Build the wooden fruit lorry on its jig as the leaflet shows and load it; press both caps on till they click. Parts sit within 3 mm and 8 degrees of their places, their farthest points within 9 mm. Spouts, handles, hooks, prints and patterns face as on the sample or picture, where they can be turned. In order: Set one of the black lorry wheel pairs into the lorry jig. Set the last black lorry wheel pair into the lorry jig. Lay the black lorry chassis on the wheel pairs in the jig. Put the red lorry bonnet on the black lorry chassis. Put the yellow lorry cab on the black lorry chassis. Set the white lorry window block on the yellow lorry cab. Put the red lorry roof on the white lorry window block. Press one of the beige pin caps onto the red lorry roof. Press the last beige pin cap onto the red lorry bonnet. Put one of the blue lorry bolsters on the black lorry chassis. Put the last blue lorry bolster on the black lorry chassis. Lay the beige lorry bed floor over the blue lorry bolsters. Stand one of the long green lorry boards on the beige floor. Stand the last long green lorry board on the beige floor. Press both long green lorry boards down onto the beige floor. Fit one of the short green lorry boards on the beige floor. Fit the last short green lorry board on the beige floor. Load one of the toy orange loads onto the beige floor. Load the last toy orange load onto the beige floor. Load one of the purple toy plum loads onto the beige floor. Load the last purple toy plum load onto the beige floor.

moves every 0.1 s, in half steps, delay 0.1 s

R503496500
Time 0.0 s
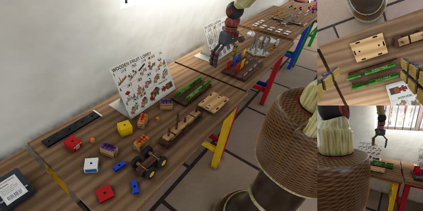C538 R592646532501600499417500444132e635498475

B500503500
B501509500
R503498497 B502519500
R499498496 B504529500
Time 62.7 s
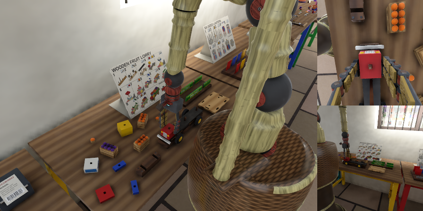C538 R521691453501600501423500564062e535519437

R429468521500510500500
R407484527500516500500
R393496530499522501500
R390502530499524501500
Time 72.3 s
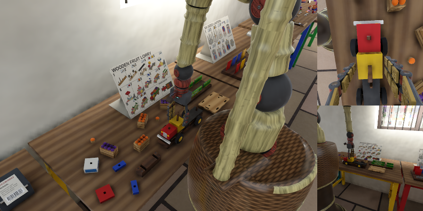C538 R532689465501600500423500564069e545518444

R440462463500494500500
R411482447499486501500
R391496438499480501500
R382508430499472501500
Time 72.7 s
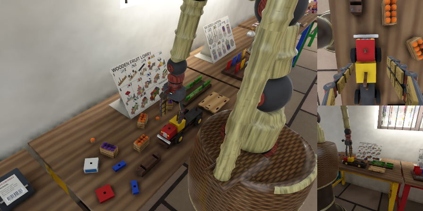C538 R521682459501600501420500560081e541512434

R380512429499464501500
R380512429499462501500
R382512428499462501500
R380514429497462503500
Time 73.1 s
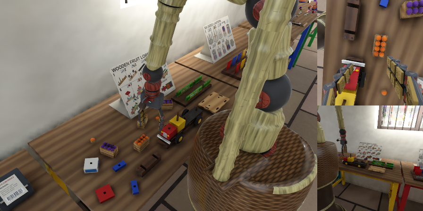C538 R497684445501600501409501541081e525516425

R380514429497460503500
R380514429497460503500
R380512429497460503500
R380512429498462504500
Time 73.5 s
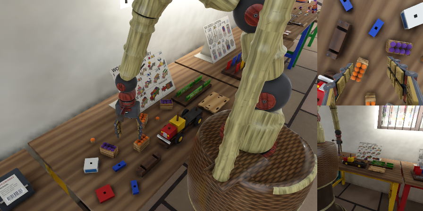C538 R473687431501600501401501515081e511522415

R382514430498466504500
R386520432500472503500
R393526436499478501500
R416538450499486501500
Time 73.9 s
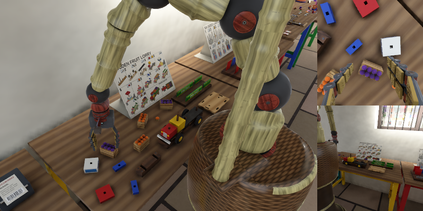C538 R449691418501600501400501492081e500530405

R443546466497492503500
R474542484
R493530496
R503514500
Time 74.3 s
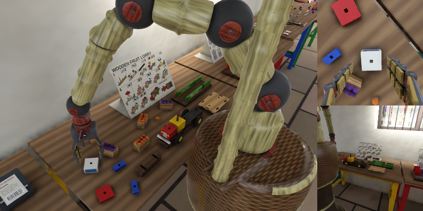C538 R435699410501600500401501485081e491541401

hold
hold
hold
R500506500
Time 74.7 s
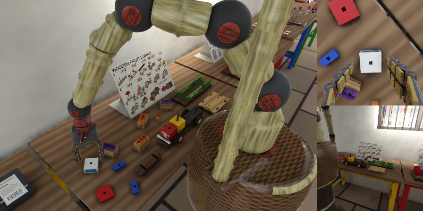C538 R435701410500600500401500485081e490542401

R501516501
R501530501500502500500
R501538501
R503534500
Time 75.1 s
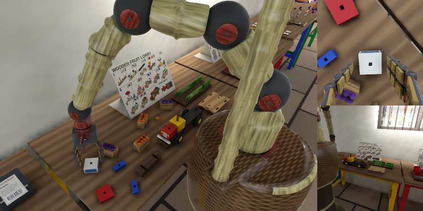C538 R435705410500600500401500485081e489545401

R503524500501500501469
R501508499
R504502499
hold
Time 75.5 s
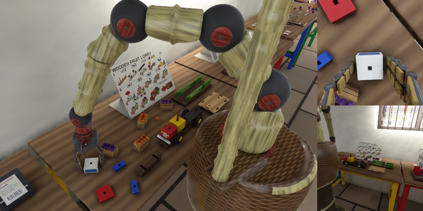C538 R435711410500600500401500486081e487550402

R503498500
hold
hold
hold
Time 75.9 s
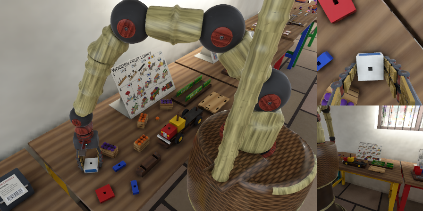C538 R435711410500600500401500486059e487550402

hold
hold
R503486500500500500490
R506474500
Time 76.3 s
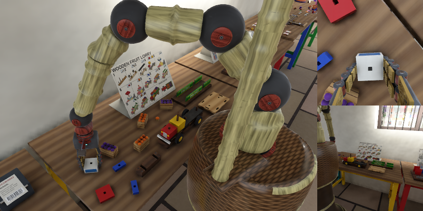C538 R435711410500600500401500486057e487550402

R514452506
R528438515
R552428528500498500500
R579430543499496499500
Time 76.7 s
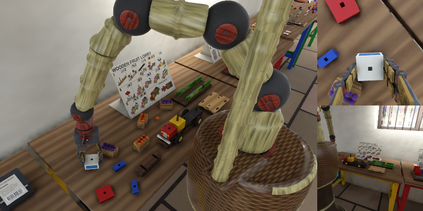C538 R437704412500600500401500486057e490543402

R599440555499488499500
R609448562501482499500
R614456562501474499500
R616458564501468499500
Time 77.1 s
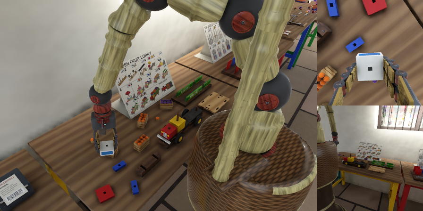C538 R455692422499600499402499478057e502529409

R616460564500464497500
R616460564503464497500
R614460565503464497500
R617460565503464497500
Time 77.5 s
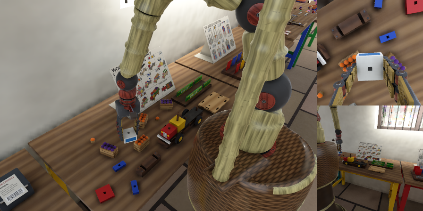C538 R478684434499600499410499457057e517518417

R617458565500464497500
R617458565501464499500
R616458567501466499500
R616460564503470497500
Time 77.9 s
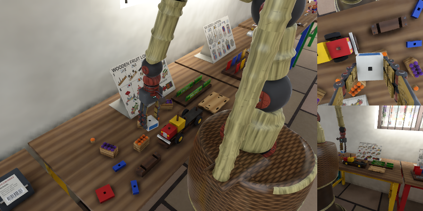C538 R500676447499600499424498436057e533510423

R611462562502478496500
R605468558502486496500
R586478550
R568490540503496497500
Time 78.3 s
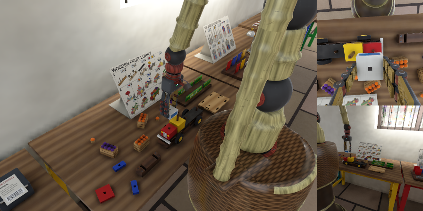C538 R522669459499600499435499424057e549504427

R545504524
R522512512
R507508504
R501502501500500500500
